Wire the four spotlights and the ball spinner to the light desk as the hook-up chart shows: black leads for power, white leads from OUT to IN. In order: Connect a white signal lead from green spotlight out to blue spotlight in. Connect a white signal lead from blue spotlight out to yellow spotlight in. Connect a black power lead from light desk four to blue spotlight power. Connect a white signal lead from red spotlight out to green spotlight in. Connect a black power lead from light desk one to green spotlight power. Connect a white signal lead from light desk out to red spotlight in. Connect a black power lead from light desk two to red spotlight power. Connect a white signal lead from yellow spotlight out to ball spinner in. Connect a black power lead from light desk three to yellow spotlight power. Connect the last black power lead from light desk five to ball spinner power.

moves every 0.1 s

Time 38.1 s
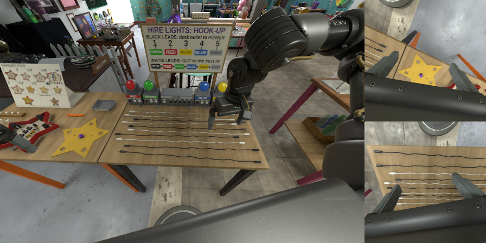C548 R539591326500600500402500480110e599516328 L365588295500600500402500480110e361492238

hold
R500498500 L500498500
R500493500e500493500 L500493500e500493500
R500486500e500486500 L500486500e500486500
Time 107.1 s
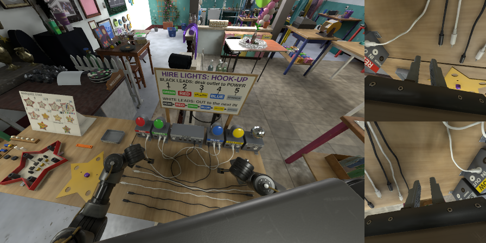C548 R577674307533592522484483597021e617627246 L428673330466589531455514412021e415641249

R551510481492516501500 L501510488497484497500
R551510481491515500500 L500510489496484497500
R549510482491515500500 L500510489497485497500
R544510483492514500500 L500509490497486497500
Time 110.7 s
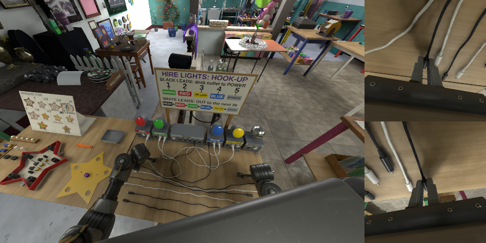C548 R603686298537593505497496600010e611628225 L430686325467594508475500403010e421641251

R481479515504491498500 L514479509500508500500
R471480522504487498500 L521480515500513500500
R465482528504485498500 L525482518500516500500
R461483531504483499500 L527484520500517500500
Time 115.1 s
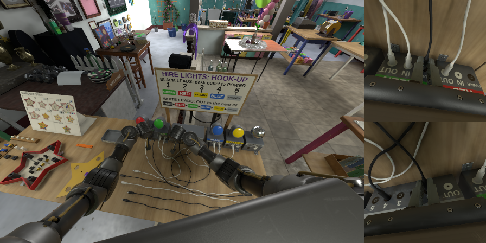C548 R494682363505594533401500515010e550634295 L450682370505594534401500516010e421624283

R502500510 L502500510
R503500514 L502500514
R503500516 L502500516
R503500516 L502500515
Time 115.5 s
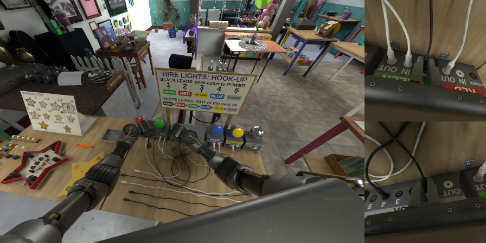C548 R495682366505594532401500515010e549634297 L450682373505594533401499516010e423622288

R502500511
R501500508 L501500507
R501500504 L501500503
R501500501 L500500500
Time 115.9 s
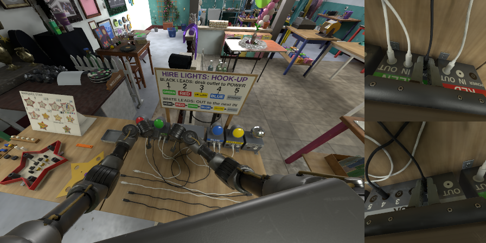C548 R495682365505594533401500515010e549634295 L450682372505594533401500515010e422623285

R501500499 L500500498
R501500499 L500500498
R500500499 L500500498500500500500
hold
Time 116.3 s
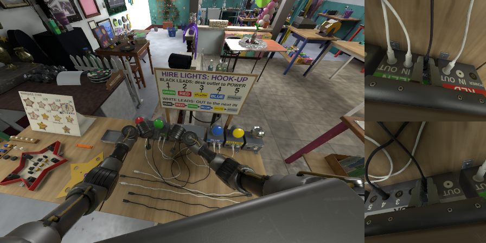C548 R494682364505594534401500515010e550634295 L450682371505594534401500515010e421624283

hold
hold
R500500499500500500511 L500500498499500500511
R500500500
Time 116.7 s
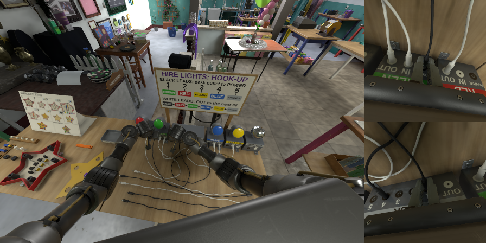C548 R494682364505594534401500515012e550634295 L450682371505594534401500515010e421624283

L500500499
R500499500 L500499498500500500500
R500496498 L500497498
R500493496 L499494496
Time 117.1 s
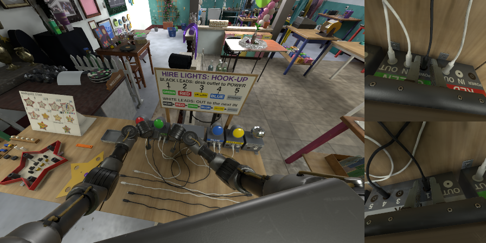C548 R494681364505594534401500515021e550634295 L450681371505594534401500515021e422624283

R501487491 L498488493
R502482486 L497483488
R508480480501503500500 L494480484500498500500
R516480476502506501500 L491480480500495500500
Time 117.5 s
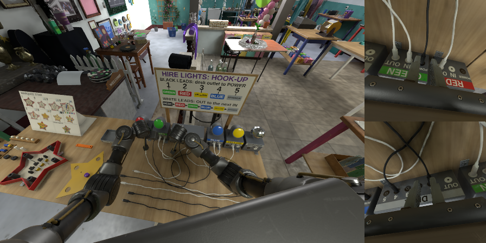C548 R497674357506594535402499518021e552636291 L448674365505594534401500513021e423627279

R527485472503510502500 L491484478500490500500
R536490470504514502500 L491489477499486500500
R543494469505516502500e543506480 L491492476499483501500
R546495469505517503500e548503481 L491494476499481501500
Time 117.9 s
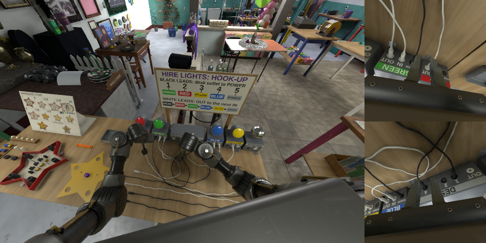C548 R512669344510591540407494537021e567640283 L443669355497594534400500492021e430634270

R546495468505518503500e550499484 L492495476500481500500
R546495468506518503500e551494486 L491495476500481500500
R546495468506518503500e550490487 L491494476499481500500
R546495468505518503500 L492494476499481500500
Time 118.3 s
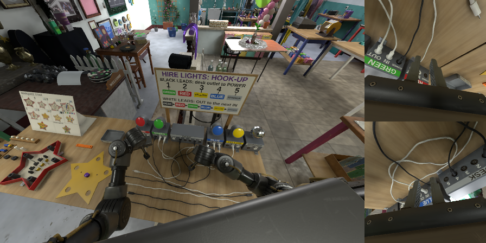C548 R532667330516588544421485559021e589638276 L439667345488594532407500464021e435638262

R547495468505518502500 L492495477500482500500
R547496468505519502500 L492496477500482501500e504506485
R546499469503519502500 L492499478500481500500e501505486
R546503472500518502500 L492502480501481500500e496504486
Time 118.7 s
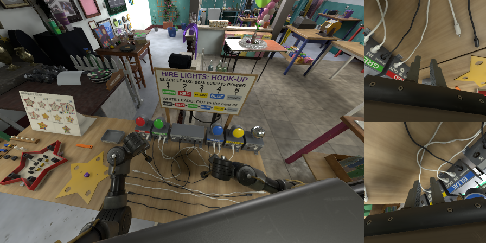C548 R551665317525586544440479577021e608631269 L436665335480594528420501440021e436641255

R547507474497518502500 L492507482501482500500e490504487
R546510476495518502500 L494510484502482500500
R546511476494518501500 L494511485502482499500
R545511476494518501500 L494511485502482499500
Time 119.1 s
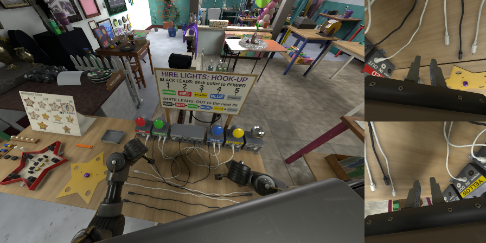C548 R571670306532590529463484591021e622623257 L433669328474593524439503421021e431643249

R544512477494518501500 L495512485502482499500
R545512477494518501500 L495512485502482500500
R544511477494517501500 L494511485502482500500
R544511476494518501500 L494511485503482499500
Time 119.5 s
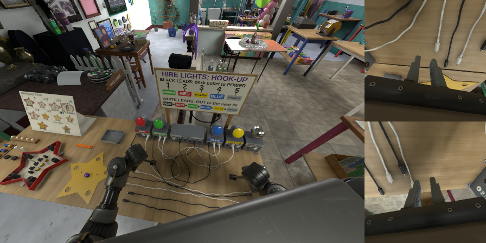C548 R590675296535593511489492599021e628617241 L431675322468593519464506407021e425643245

R542511477494517501500 L495511485503483499500
R538510480494515501500 L496510487502485499500
R529508485496512501500 L496508490501489499500
R519506490497508500500 L498505494501493500500
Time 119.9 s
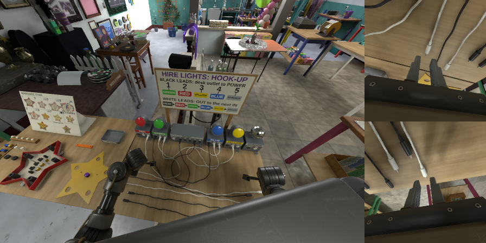C548 R605678288533594497510499600021e624618228 L429678317466593515483510402021e421644241

R509503495 L499503497500496500500
hold
L500500500500500500500
hold
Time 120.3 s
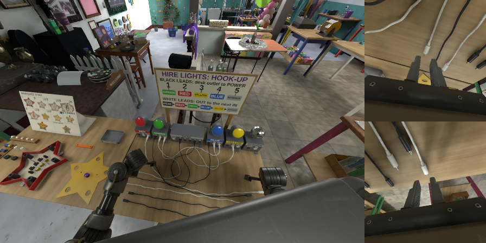C548 R606679287534594496511500599021e623618226 L429679316465593514485510402021e420644241

hold
R499507501500498500500 L500507501497502499500
R498514502500495500500 L500514502494503499500
R497519502501494500500 L500519502493503499500
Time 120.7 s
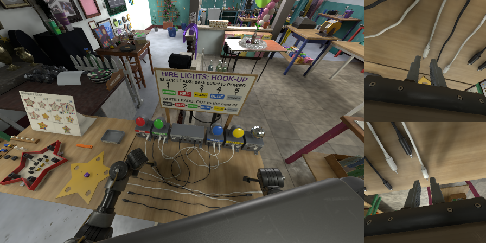C548 R606683288534594497507500600021e621620225 L429683317466594510482504402021e421644242

R498520501501495500500 L500520501494503500500
R498517500 L500517501
R499512500 L500513500499501500500
R500508500 L500509500
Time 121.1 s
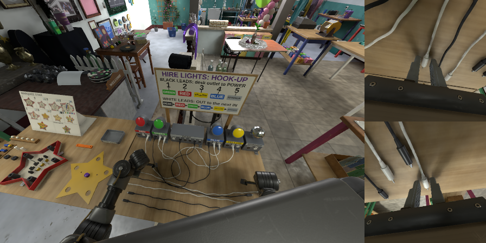C548 R605690288534594499503500600021e616624223 L429690317466594507480500402021e420643244

R500506500 L500505500
hold
hold
R500500500500500500479 L500500500500500500479
hold
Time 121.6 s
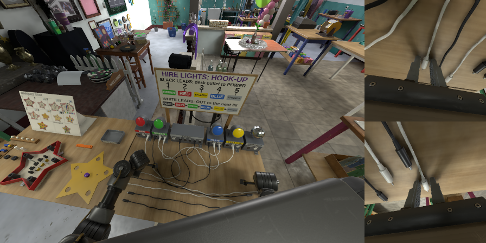C548 R605691288534594499503500600021e614625222 L429691317466594507480500402021e419643244

hold
hold
hold
hold
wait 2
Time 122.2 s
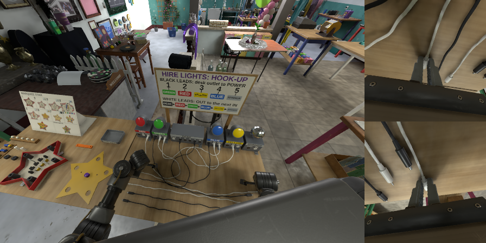C548 R605691288534594499503500600010e614625222 L429691317466594507480500402010e419643244

R500495500501500499500 L500496500
R499490500502499498500 L501491500e510502499
R496484504503498498500 L503485501500501500500e514502500
R490481509503496498500 L506481504500503500500
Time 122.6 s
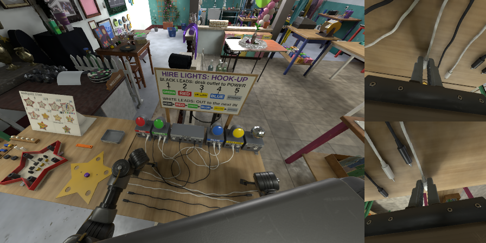C548 R604686289537593503501496600010e622620226 L430686318467594507479500402010e422643244

R479479519504492498500 L510480511500507500500
R470481527504488499500 L514482517500512500500
R463483533504485499500 L518483522500515500500
R459484536504484499500 L521485524500516500500
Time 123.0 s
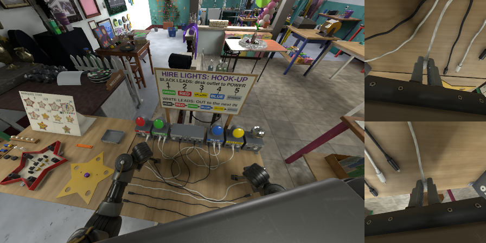C548 R591678300539591516482490598010e630615244 L437678325469594513461500408010e428643249

R458484537504483499500 L522485525500517500500
R457485537504482500500 L522485525500518500500
R458485537504483500500e480515534 L523485525500518499500
R458485537504483499500 L523485525500517499500
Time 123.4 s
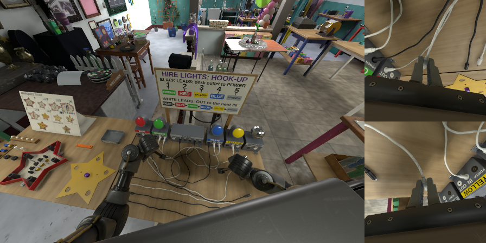C548 R574671317534589531458485590010e624621260 L446672336474594521438500421010e433640258

R458485537504483499500 L522484525500517500500
R458485536504483499500 L521485525501518500500
R456487532503483499500 L516487523501518499500
R453490527501483499500 L508489520500517499500
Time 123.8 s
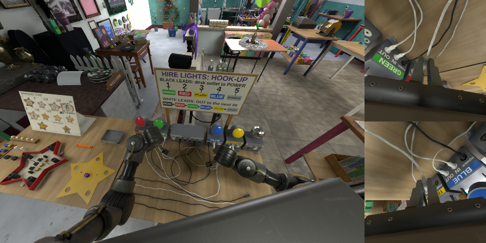C548 R555666331527587542437483575010e612627273 L454666346480594528420501440010e437635267

R450494522500484499500 L495493517500517500500
R447498518499484499500 L483496515501517500500
R446499516498484499500 L475499513501517500500
R445499514498484499500 L473500512500517500500
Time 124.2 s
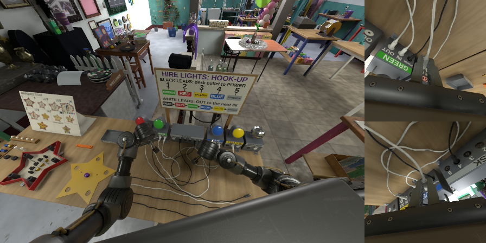C548 R533665340518587546420486558010e594634282 L447664353488594532407501463010e436634269

R446500514498485499500 L472500511500517500500
R446500514498485499500 L472500511500518500500
R445500514497484499500 L472500511500518501500e492493512
R445500514497484499500 L472500511500517501500e490492512
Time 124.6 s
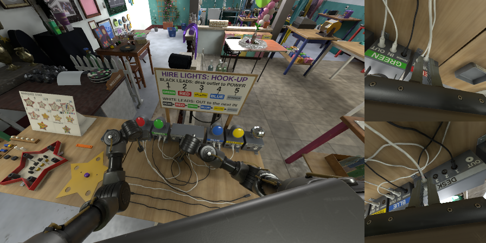C548 R509665346509589545408490539010e574637289 L435665358497594534401500489010e433632273

R445500514498485499500 L472500511500516500500e489494509
R447500514498485499500 L474502511501516500500e488494507
R453505513497486499500 L480507511501514500500e479495506
R461512513496489499500 L487515510500510500500e472495503
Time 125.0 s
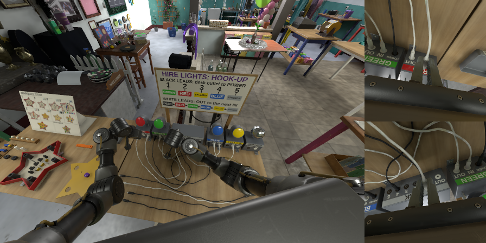C548 R487667352502591542402493519010e555636293 L425667363504594534401501511010e427630277

R474522512495493498500 L495524510500506500500
R486530512494497497500 L502530509
R495532512495499497500 L505529509
R499527512496500497500 L506524509
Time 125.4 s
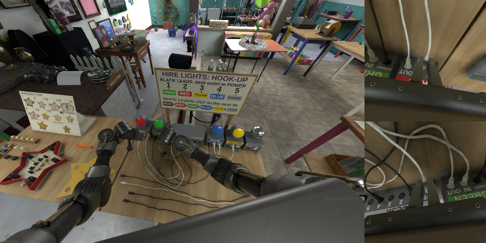C548 R481679357504593535401499514010e544633295 L426679367506594534401501515010e416628276

R501518509 L504515507
R502509506 L502508505
hold
hold
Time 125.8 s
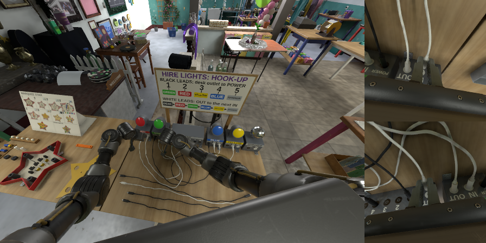C548 R481682360505594534401500515010e542632296 L426682369506594534401501515010e414627277

hold
hold
R501500503499500500500 L501500502500501501500
R501500506499501500500 L502501504499501501500
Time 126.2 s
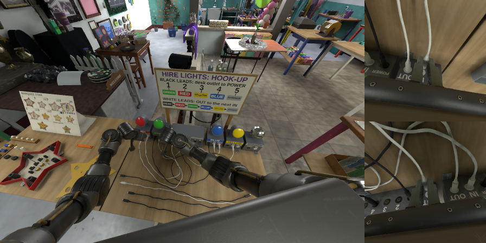C548 R482682361505594533401500515010e542632296 L427682369505594534401500515010e414627278

R501500508 L502500506
R501500508 L502500507
R501500507 L502499507
R501499505 L501499506
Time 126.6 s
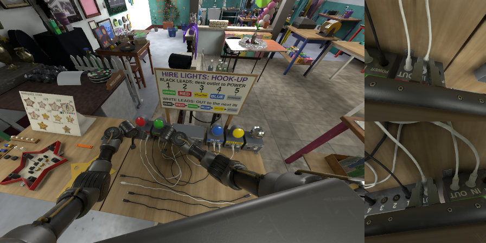C548 R482682363505594533401500516010e541631298 L427682372505594533401500515010e414624281

R501499505
R501500503 L501500503
hold
hold
hold
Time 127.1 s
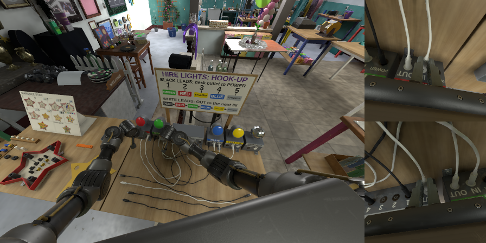C548 R482682364505594533401500515010e541631298 L427682373505594533401500515010e414624282

R501500508 L502500507
R502500513 L503500512
R503500515 L503500515
R503500516 L503499515
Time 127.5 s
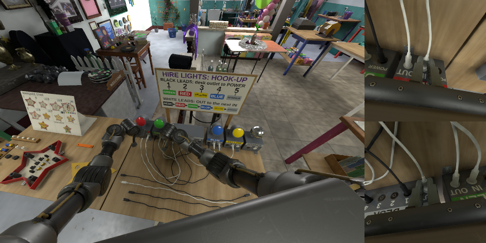C548 R483682368505595532401500515010e540629301 L428682376505595532401500515010e415621287

R502500514 L503499514
L502500510
R501500508 L501500507
R500501504 L501500503
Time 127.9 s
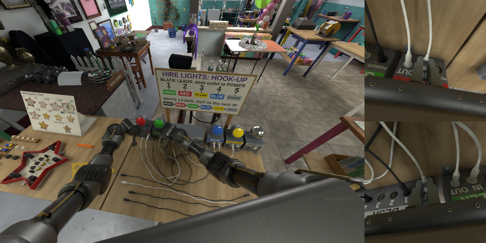C548 R483682367505595532401501515010e539629301 L428682376505595532401500515010e415620287

R500500501 L501500500
R500500499 L501500498
R501500498 L501500497
R500500498 L500500497
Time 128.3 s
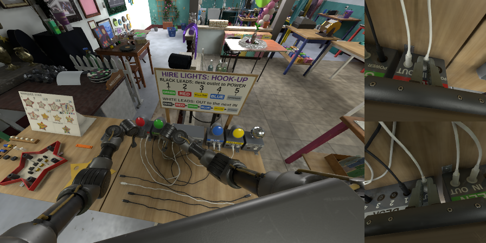C548 R483682366505594533401500515010e540630298 L428682374505594534401500515010e415622283

hold
hold
R500500499499500500511 L500500498500500500511
R500500500
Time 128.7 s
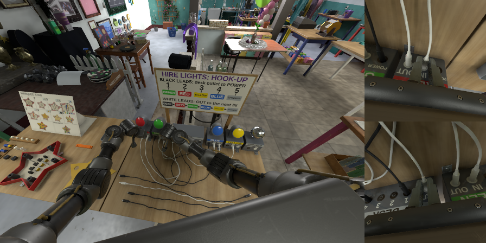C548 R482682366505594533401500515010e540630299 L427682374505594534401500515014e414623283

L500500499
L500499500
R500497499 L501498499
R501494496 L501495497
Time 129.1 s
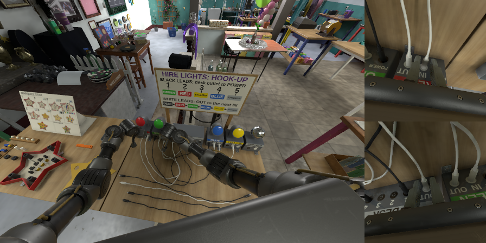C548 R482681365505594533401500515021e540630299 L428682374505594534401500515021e414623282

R502487491 L499490494
R503481486 L497485491
R507479480501501500500 L495482487
R514481475502503501500 L494481483500498500500
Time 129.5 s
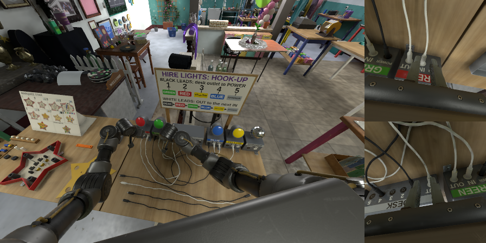C548 R485674359505594534401500516021e543632296 L426675369505594534401500515021e415625280

R526485471503506502500 L493484480499494500500
R536490468504509502500 L493487479499491500500
R541493467505510502500 L493491477500487500500
R543494467506510502500 L494494476500485500500
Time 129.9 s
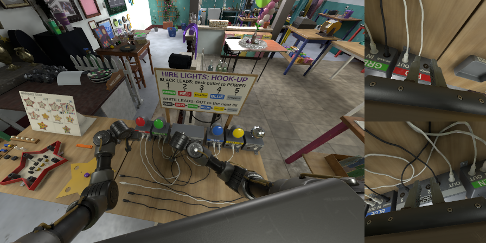C548 R500669345506592540404494529021e559638288 L422670360500594534400500499021e422631273

R544495466506511503500e553503486 L493495476500484500500
R543495466505511503500 L493495476500483501500
R543495466505511503500 L494496475499483501500
R544495467506511503500 L494496476499484500500
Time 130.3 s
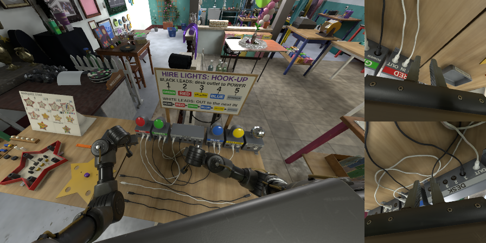C548 R518666330509588546410487542021e583637283 L420668350491594533403500475021e428637265

R545496467506511503500 L493496476500484500500
R544496467504512502500 L494495476500483500500
R541498469502513502500 L494495476500483500500e509506486
R539501472501514502500 L493496476500484500500
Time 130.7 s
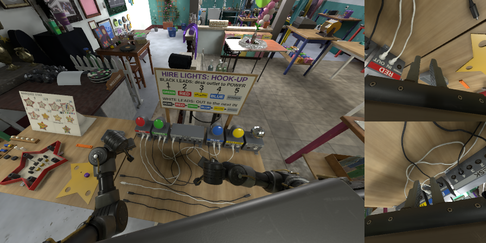C548 R536665317514586550420480557021e603630280 L417666339484594530413500451021e432640257

R537505477499516501500 L493498477500484500500
R534508480496518501500 L495501479500483500500
R532509481495519501500 L495505481501484500500
R532509481495519501500 L495508482502484500500
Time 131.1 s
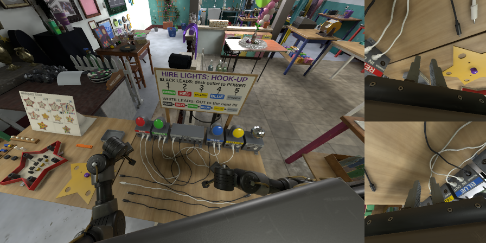C548 R551668307524588540438482577021e613627273 L414667330477594527427501432021e431642250

R532508481495518501500 L496509483502484500500
R532508481495518501500 L496510483502484500500
R532509482495519500500 L496510484502484500500
R531509482495519500500 L496511484502484499500
